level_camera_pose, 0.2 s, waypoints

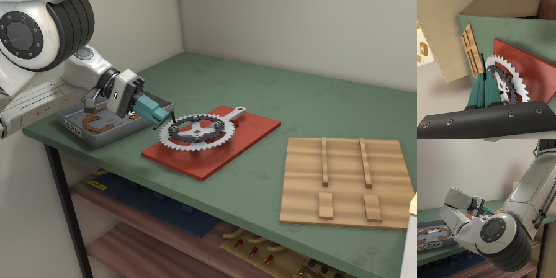R -148 460 950, 79 50 -36, -46 87 19, 5. Base. Camera 575, -4 48 87, 100 9 0
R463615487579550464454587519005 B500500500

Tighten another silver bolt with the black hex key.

R463615487579550464454587519000
